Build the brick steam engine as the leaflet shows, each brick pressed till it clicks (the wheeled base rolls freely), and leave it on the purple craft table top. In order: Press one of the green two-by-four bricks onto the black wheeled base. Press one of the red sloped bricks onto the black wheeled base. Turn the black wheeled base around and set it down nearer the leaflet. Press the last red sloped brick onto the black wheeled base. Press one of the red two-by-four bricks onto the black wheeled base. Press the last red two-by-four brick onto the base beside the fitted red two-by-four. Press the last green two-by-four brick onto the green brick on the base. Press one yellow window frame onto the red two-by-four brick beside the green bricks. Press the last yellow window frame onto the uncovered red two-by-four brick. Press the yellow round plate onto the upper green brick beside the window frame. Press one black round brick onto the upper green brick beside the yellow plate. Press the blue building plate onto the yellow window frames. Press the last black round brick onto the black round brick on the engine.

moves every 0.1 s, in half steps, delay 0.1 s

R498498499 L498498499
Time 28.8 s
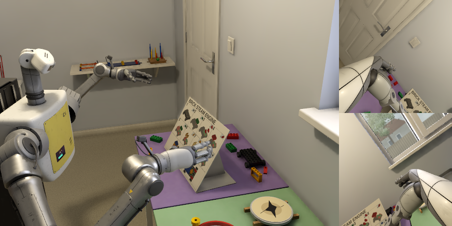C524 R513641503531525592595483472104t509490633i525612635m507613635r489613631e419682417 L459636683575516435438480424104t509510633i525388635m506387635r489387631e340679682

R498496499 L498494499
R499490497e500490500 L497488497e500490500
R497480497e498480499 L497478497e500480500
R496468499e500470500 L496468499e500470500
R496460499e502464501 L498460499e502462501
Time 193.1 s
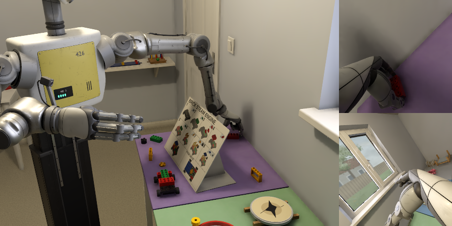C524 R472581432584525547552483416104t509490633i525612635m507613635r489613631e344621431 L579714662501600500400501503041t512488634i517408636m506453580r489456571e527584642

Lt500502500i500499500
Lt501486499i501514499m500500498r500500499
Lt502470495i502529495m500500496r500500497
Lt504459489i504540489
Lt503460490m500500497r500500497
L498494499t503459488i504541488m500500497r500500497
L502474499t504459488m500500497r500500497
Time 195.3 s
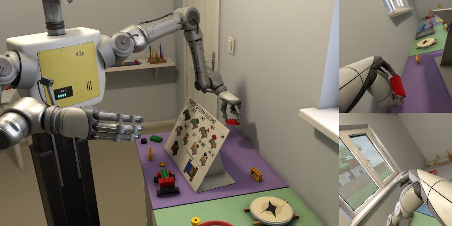C524 R472581432584525547552483416104t509490633i525612635m507613635r489613631e344621431 L572677633508597478429521567037t513484634i519412636m507452568r489454560e517555655

L478450448490538499500t504459488
L478450446492538500500t505459488
L478450446493536502500t505459488
L476450445493536502500t505459488
L475450443493538502500t505459488
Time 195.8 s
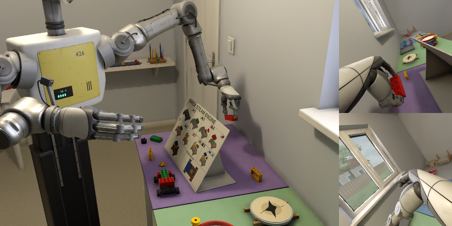C524 R472580432584525547552483416104t509490633i525612635m507613635r489613631e344621431 L567665619499596470454526585037t513484634i519412636m507452568r489454560e514549657

L473452442494538500500t505459488
L469452443496536501500t505459488
L467452443497536503500t505459488
L463454441497536503500t506459488
L461456441498536501500t506459488
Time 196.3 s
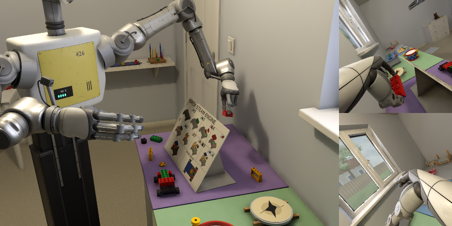C524 R472580432584525547552483416104t509490633i525612635m507613635r489613631e344621431 L559652603489594469484529594037t513484634i519412636m507452568r489454560e512546657

L456458442498536501500t506459488
L452462442499536502500t506459488
L443466444500536500500t506459488
L437472444500536500500t506459488
L431480449502536501500t506459488
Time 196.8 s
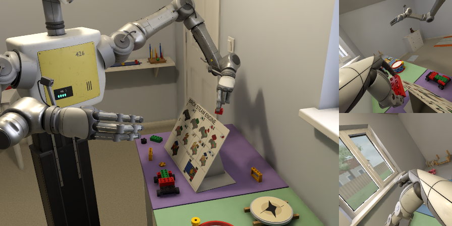C524 R472581432584525547552483416104t509490633i525612635m507613635r489613631e344621431 L547642588479594474515529594037t513484634i519412636m507452568r489454560e511544657

L426488454502534499500t506459488
L423498457503534497500
L420508460503534497500
L422520461503534497500
L424530459503534497500
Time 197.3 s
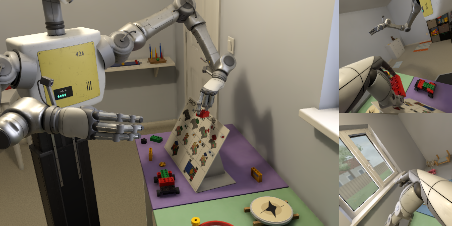C524 R472580432584525547552483416104t509490633i525612635m507613635r489613631e344621431 L528641577475596484544526586037t513484634i519412636m507452568r489454560e513545655

L428542461504534495500
L432550462502532494500e542544462
L438556463502530492500
L442560463503532490500
L445568466503532490500
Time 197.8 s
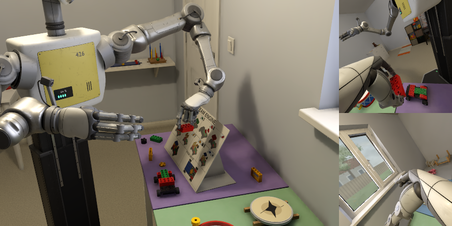C524 R472581432584525547552483416104t509490633i525612635m507613635r489613631e344621431 L511653567478597494569520569037t513484634i519412636m507452568r489454560e523555648

L451570467501530490500
L453572468501528490500
L455574468499528487500
L457576469498530487500
L457576469498530487500
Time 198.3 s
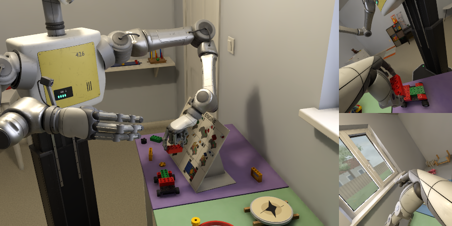C524 R472581432584525547552483416104t509490633i525612635m507613635r489613631e344621431 L498673558486599500587512548037t513484634i519412636m507452568r489454560e534572631

L459576468498528487500
L462578466498526487500
L476574462497518489500
L493568459498512491500
L506554466
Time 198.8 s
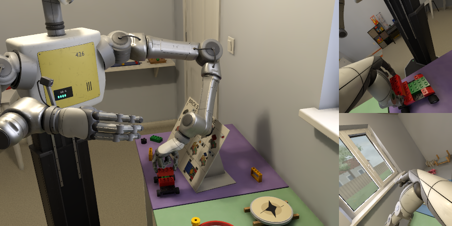C524 R472581431584525547552483416104t509490633i525612635m507613635r489613631e344621431 L489694549497600500597503525037t513484634i519412636m507452568r489454560e539589611

L509538476
L505520489498500499500
L501508498t509459488
Lt509459488
Lt510459488
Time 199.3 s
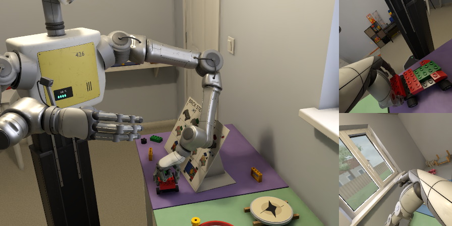C524 R472581431584525547552483416104t509490633i525612635m507613635r489613631e344621431 L491704543499600500597501522036t513484634i519412636m507452568r489454560e538596604

Lt510459488
L499490502t510459488
L499478504496498499500t510459488
L499476512492498498500t510459488
L497490524488498499500t510459488
